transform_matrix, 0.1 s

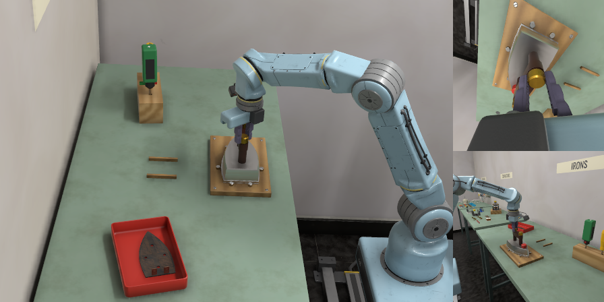R 514 -169 139, -1 0 -100, 81 59 0, 24. Base. Camera 665 1418 1165, -5 -83 -56, -100 2 6
matrix: -0.592 0.806 -0.006 0.514 0.806 0.592 0.001 -0.169 0.005 -0.004 -1.000 0.139; gripper: 0.024
base: 0.000 0.000 0.000

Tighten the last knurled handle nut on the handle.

matrix: -0.597 0.802 -0.013 0.514 0.802 0.597 -0.003 -0.169 0.006 -0.013 -1.000 0.140; gripper: 0.000
